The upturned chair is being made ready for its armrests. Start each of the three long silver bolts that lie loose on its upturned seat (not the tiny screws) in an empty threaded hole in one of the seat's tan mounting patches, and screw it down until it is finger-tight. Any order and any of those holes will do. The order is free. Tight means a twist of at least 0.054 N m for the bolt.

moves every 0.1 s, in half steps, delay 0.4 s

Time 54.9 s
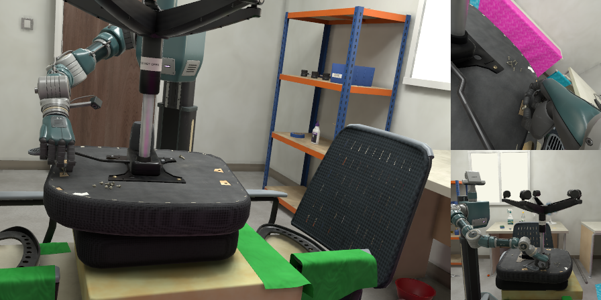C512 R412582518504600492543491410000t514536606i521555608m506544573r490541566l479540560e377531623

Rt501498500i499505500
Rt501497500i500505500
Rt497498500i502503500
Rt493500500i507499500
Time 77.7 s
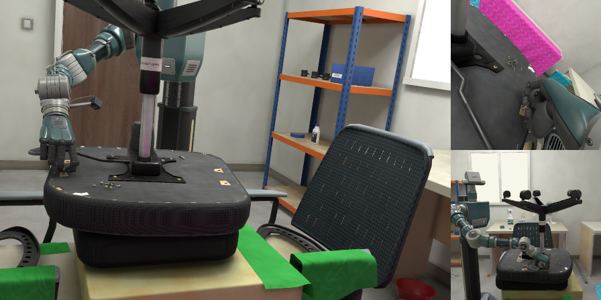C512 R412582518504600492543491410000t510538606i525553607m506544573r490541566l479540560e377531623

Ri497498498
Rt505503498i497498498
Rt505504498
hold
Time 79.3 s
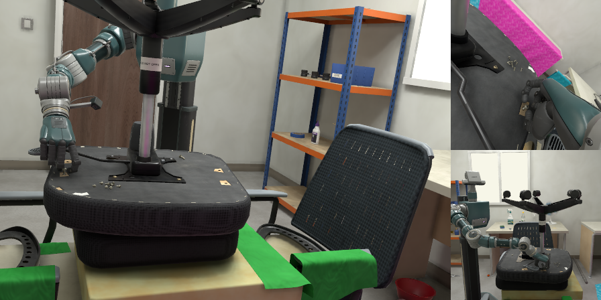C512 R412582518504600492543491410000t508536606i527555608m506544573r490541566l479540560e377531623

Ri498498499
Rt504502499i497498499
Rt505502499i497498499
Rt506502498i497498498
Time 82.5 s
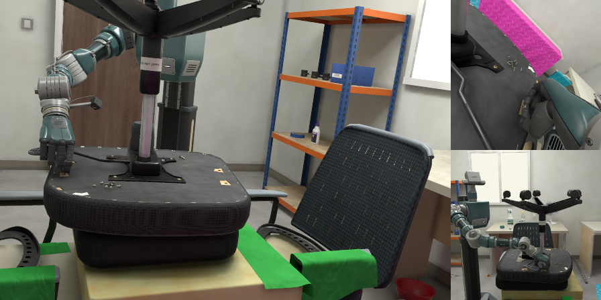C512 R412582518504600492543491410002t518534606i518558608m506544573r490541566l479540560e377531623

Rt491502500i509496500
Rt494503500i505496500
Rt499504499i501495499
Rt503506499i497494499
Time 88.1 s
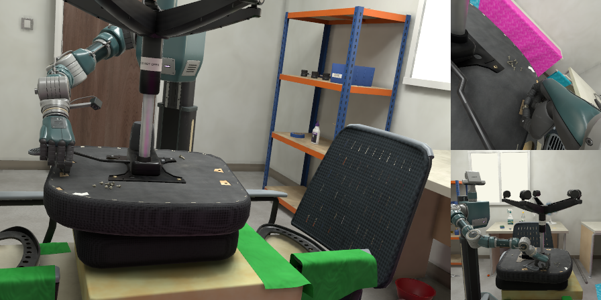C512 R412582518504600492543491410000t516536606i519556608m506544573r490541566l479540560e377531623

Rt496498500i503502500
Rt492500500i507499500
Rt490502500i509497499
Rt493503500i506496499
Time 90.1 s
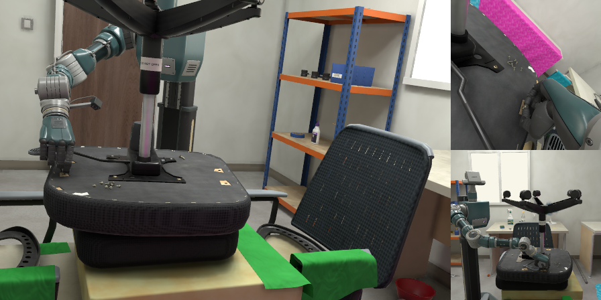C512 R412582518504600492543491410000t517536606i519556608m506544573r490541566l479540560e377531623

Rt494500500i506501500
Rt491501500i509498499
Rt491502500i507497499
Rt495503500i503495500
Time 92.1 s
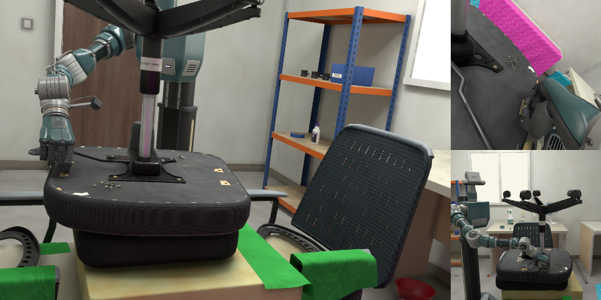C512 R412582518504600492543491410000t517535606i519556608m506544573r490541566l479540560e377531623

Rt492501500i508498499
Rt490502500i508496499
Rt494503500i505495499
Rt499504500i501495500
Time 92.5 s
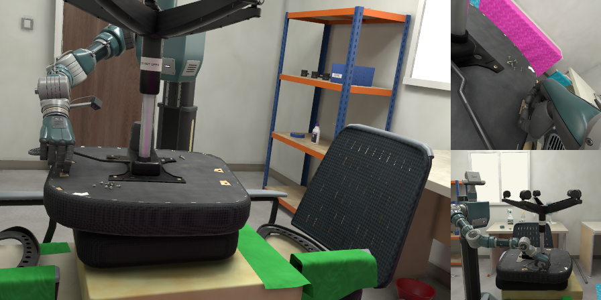C512 R412582518504600492543491410005t517533606i520561608m506544573r490541566l479540560e377531623

Rt503506499i497494499
Rt505506499i496494499
Rt504503499
hold
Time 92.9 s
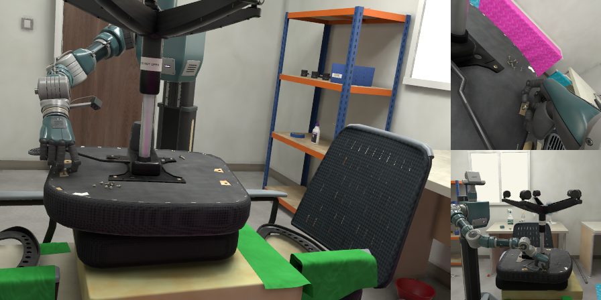C512 R412582518504600492543491410000t509536606i527555608m506544573r490541566l479540560e377531623

Rt504502499i497498498
Rt505502499
Ri496499498
Rt506502498
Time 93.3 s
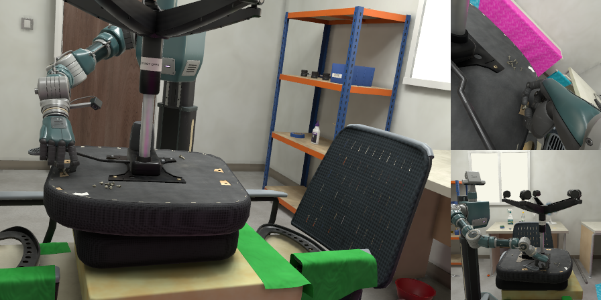C512 R412582518504600492543491410000t511538606i525553608m506544573r490541566l479540560e377531623

Ri497497498
Rt505503498
hold
Rt502502499i500498499
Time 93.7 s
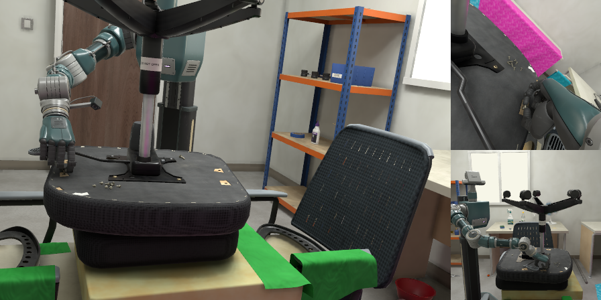C512 R412582518504600492543491410000t514536606i521555608m506544573r490541566l479540560e377531623

Rt502500499i500502499
Rt501497500i499505500
hold
hold
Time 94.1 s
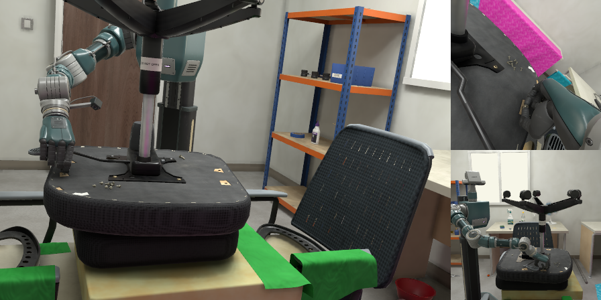C512 R412582518504600492543491410000t517535606i519556608m506544573r490541566l479540560e377531623

Ri500501500
Rt499500500i501500500
Rt499500500i500501500
Rt500499500
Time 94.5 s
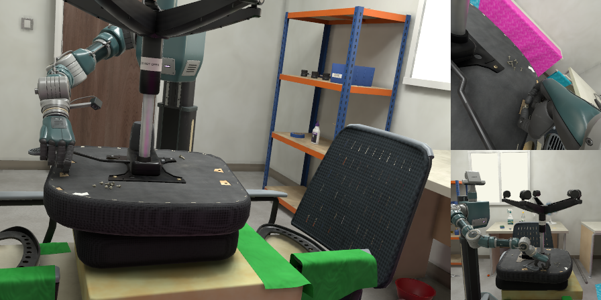C512 R412582518504600492543491410005t518533606i519561608m506544573r490541566l479540560e377531623

Rt500499501i499502500m500500501r500499500l500499500
hold
Rt500504501i501495500
Rt500505500
Ri501494500
Rt499499500i500494500
Rt500498499i500498499
Rt500501498i500497497m500500498r500500498l501500498
Rm500500497r500500497
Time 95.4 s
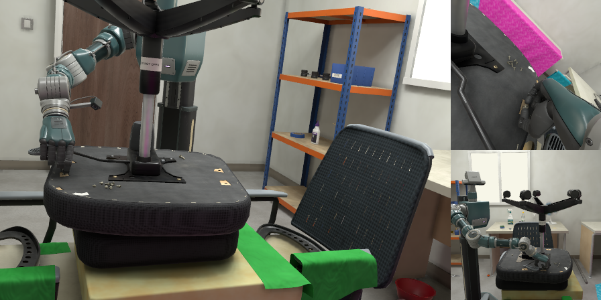C512 R412582518504600492543491410000t518535607i519557609m506544574r490540566l478539560e377531623

Rt500503499i500496498m500500497l501500497
Rm500500497r500500497
Rm500500497r500500497l500500498
Rm500500497l500501498
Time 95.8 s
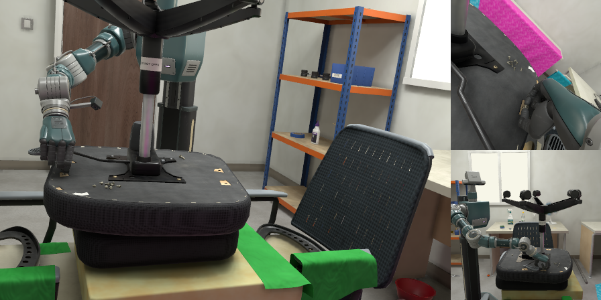C512 R412582518504600492543491410000t518535606i519556608m506544572r490540564l479539557e377531623

Rm500500497r500501498
Ri501497498r500501498l500501498
Rm500500498
hold
hold
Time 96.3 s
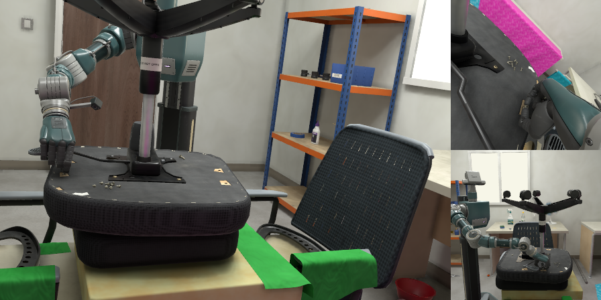C512 R412582518504600492543491410000t517535606i519556608m506544567r490541560l479540554e377531623

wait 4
Ri500498499m500500501r500500501l500500501
Rt500499500i500504500m500500502r500500502l500500502
Rt500498500i501505500m500500503r500500503
Rt497498500i504503500m500500503l500499502
Rt493500500i506500500m500500503r500500502
Rt491501500i508497500r500500502l501500502
Rt493502500i505496500m500500502
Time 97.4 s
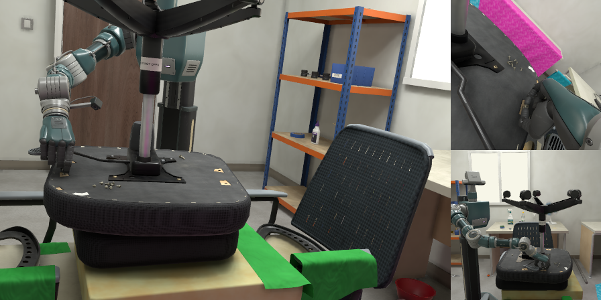C512 R412582518504600492543491410003t517534606i519559608m506544568r490541561l478540555e377531623

Rt497503500i501496500r500500502
Rt502505499i498494499l500500501
Rt505506499i496494498m500500501
Rt505504499
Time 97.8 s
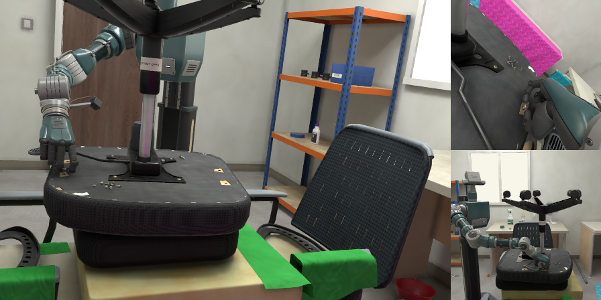C512 R412582518504600492543491410002t509534606i528557608m506544571r490541564l479540557e377531623

hold
Rt504502499i498498499r500500501l500500501
Rt504502499i497498499m500500501
Rt505502498i496498498
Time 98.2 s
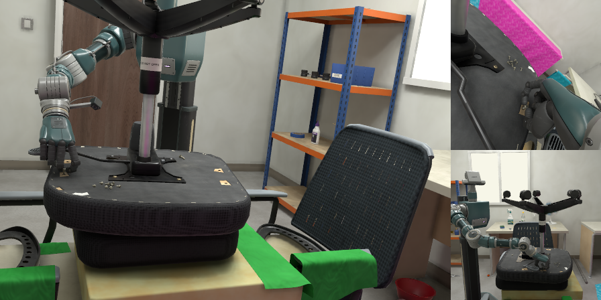C512 R412582518504600492543491410000t511538606i525553607m506544572r490541565l479540558e377531623

Rt506502498
Rt506502498i497497498
Rt505503498
Rt505504498
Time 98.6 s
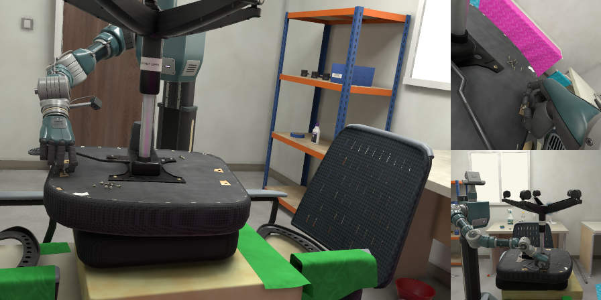C512 R412582518504600492543491410000t513537606i523554608m506544573r490541566l478540559e377531623

Rt502499500i499501500
Rt502498500i499504500
Rt501497500i499505500
Rt499498500i501503499
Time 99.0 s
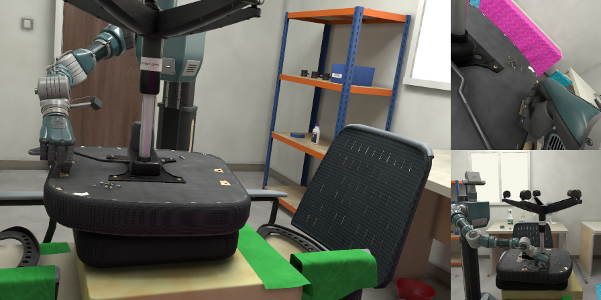C512 R412582518504600492543491410000t518535606i519555608m506544573r490541566l478540559e377531623

R502500501t494499500i505501499
Rt490501500i508498500
Rt490502500i508497500
Rt494503500i504496500
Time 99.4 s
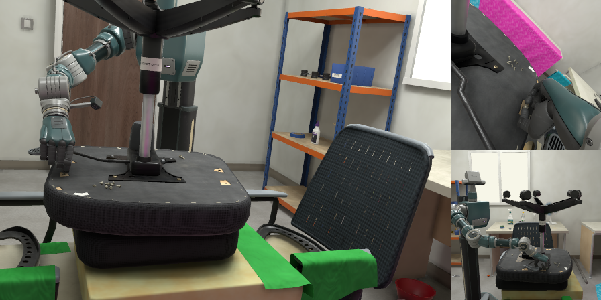C512 R412582518504600492543491410005t519532606i518560608m506544573r490541566l478540559e377531623

Rt500505500i500495499
Rt504506499i497493499
Rt505506499i496494499
Rt504503499
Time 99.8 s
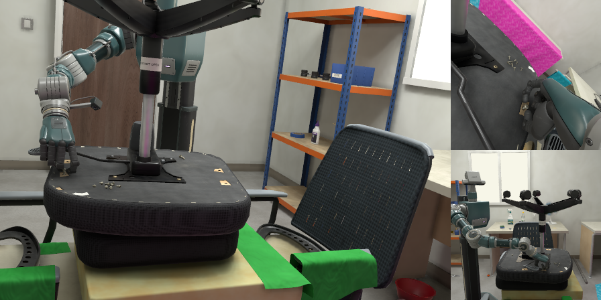C512 R412582518504600492543491410002t508534606i527557608m506544573r490541566l478540559e377531623

Rt504502499
Ri498498498
Rt505502499i497498498
Rt506502499i497498498
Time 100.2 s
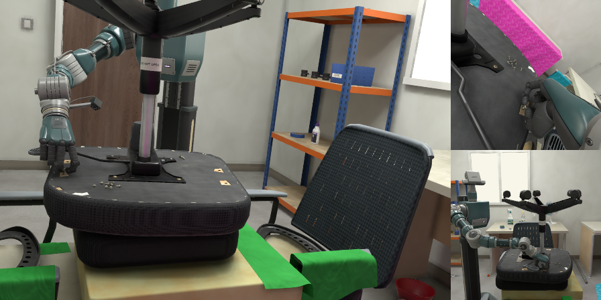C512 R412582518504600492543491410000t511538606i525553608m506544573r490541566l478540559e377531623

Rt506502498i496498498
Rt506503498
hold
Rt504504498
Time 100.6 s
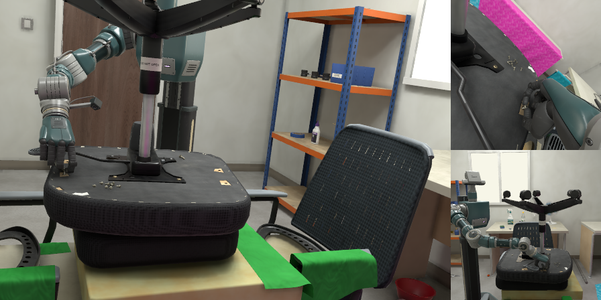C512 R412582518504600492543491410000t514536607i522555608m506544573r490541566l478540559e377531623

Rt502502499i500498499
Rt502499499i500503499
Rt501497500i499505500
hold
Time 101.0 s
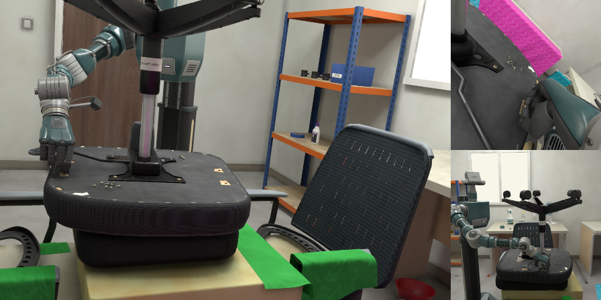C512 R412582518504600492543491410000t518535606i519555608m506544573r490541566l478540559e377531623

hold
Rt499500500i501501500
Rt498500500
Rt500499500i499500500
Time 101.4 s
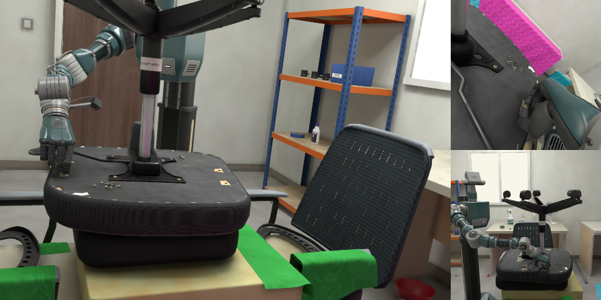C512 R412582518504600492543491410004t520533606i518560608m506544573r490541566l478540559e377531623

Rt499499500i499501500
Ri499502500m500500501r500499500l500499501
hold
Rt500505501i501495500
Ri501495500
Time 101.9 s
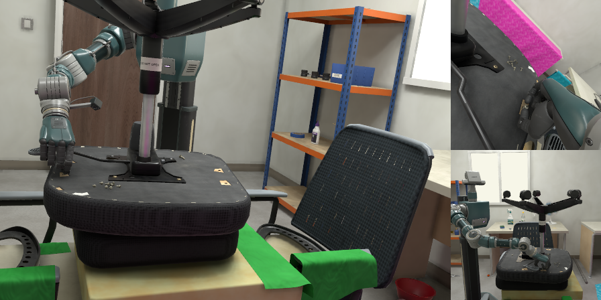C512 R412582518504600492543491410005t519532606i518561608m506544573r490541566l478540559e377531623

Rt500504500i501495500
Rt499498500i500495500
Ri500499499
Rt500500498i500498498m500500499r500500499l501500499
Rt500502498i500498498m500500497r500500497l501500497
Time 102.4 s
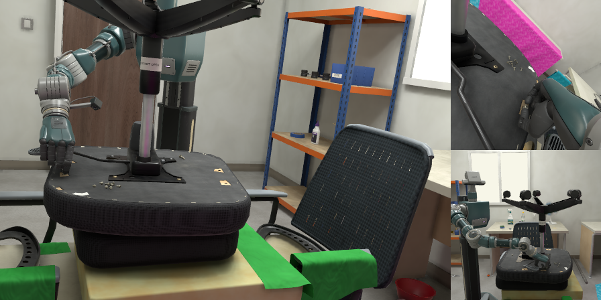C512 R412582518504600492543491410001t518535607i519558608m506544574r490540566l478539560e377531623

Rt500503498i500497498
Rm500500497r500500497l501500497
Rm500500497r500500497l500500497
Rt500502500m500500497
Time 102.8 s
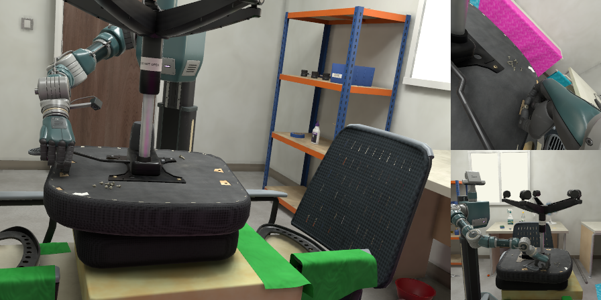C512 R412582518504600492543491410002t517533606i519556608m506544574r490540565l479539559e377531623

Ri500497499m500500497r500501498l500501498
Rm500500497
Rl500501499
Ri501496499r499501499l500501499
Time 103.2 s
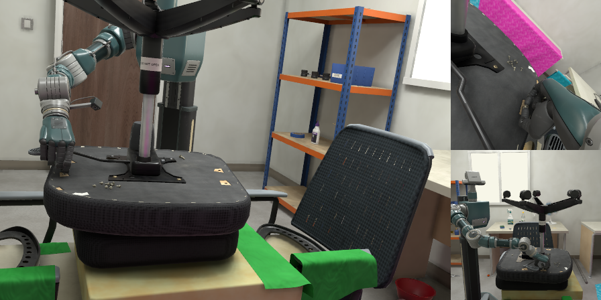C512 R412582518504600492543491410000t517535606i519556607m507544570r491540561l479539555e377531623

hold
hold
hold
hold
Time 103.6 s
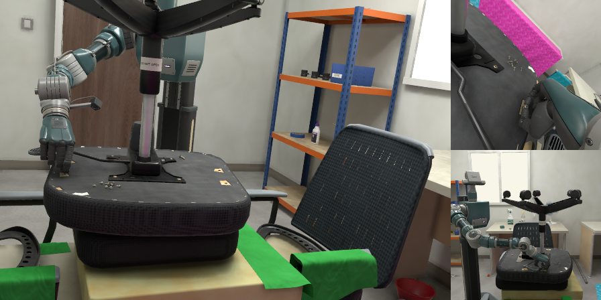C512 R412582518504600492543491410000t517534606i519555608m507544566r490541559l478541553e377531623

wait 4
Ri500500499m500500501r500500501l500500501
Rt500498500i500504500m500500502r500500502l500500502
Rt499498500i501504500m500500503r500500503
Rt497498500i504503500m500500503l501499502
Rt493500500i506500500m500500503r500500502l501499502
Rt492501500i507498500r500499502
Rt495502500i505496500m500500502l500500501
Rt499503500i501495500r500500502l500500501
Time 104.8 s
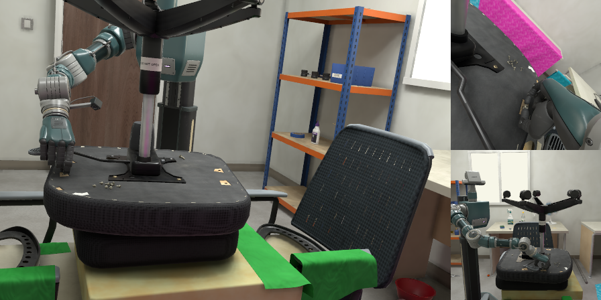C512 R412582518504600492543491410004t516533606i520559608m507544569r490541562l478540556e377531623

Rt502505499i497494499
Rt504506499i496494498m500500501
Rt504504499l500500501
Rt504503499i498497499
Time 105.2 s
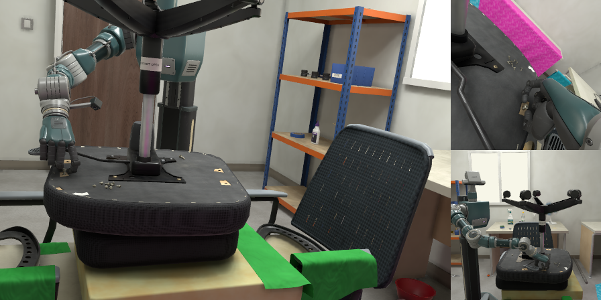C512 R412582518504600492543491410000t509534606i527556608m507544572r490540564l478540557e377531623

Ri497498499r500500501
Rt505502498m500500501
Ri497498498
Rt505503499i497497498
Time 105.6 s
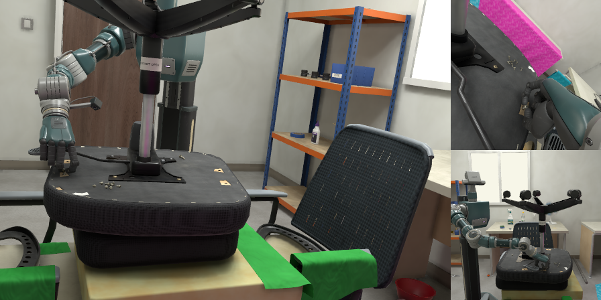C512 R412582518504600492543491410000t512537606i525553608m507544573r490541565l478540558e377531623

Rt505503499i497497498
Rt505503498
hold
Rt502499500i499501500
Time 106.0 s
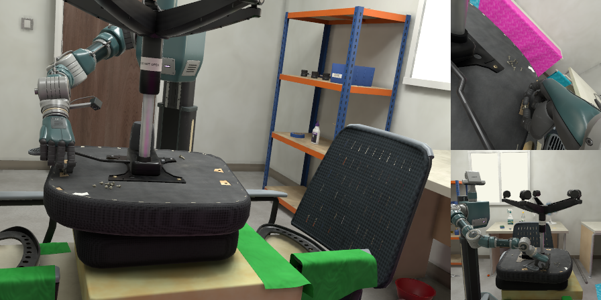C512 R412582518504600492543491410000t515535606i520555609m507544573r490541566l478540559e377531623

Rt502498500i500504500
Rt501497500i499505500
Rt498498499i501503499
Rt494500500i505501500
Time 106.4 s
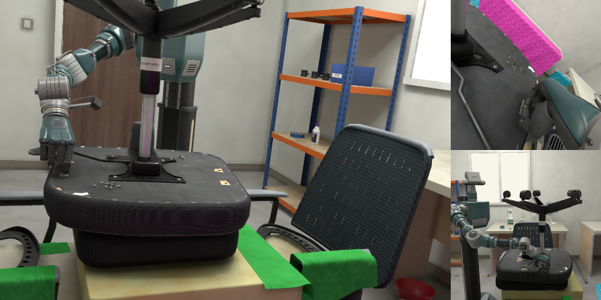C512 R412582518504600492543491410000t518535606i518555609m507544573r490541566l478540559e377531623

Rt491501500i509498500
Rt491502500i508497500
Rt496503500i504496499
Rt501505500i499494499
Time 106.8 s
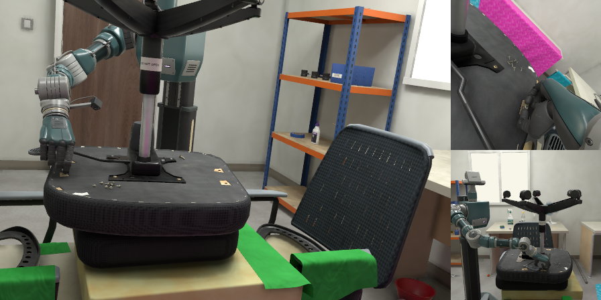C512 R412582518504600492543491410005t515532606i521560608m507544573r490541566l478540559e377531623

Rt504506499i496493498
Rt505505499
Ri497497499
hold
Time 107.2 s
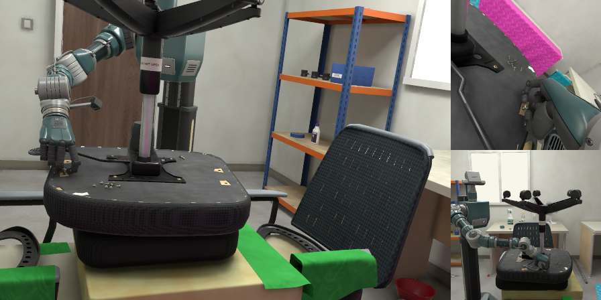C512 R412582518504600492543491410000t510535606i527555608m507544573r490541566l478540559e377531623

Rt504502499i497498499
Rt505502498i497497498
Rt505502498i497497498
Rt505503498i497497498
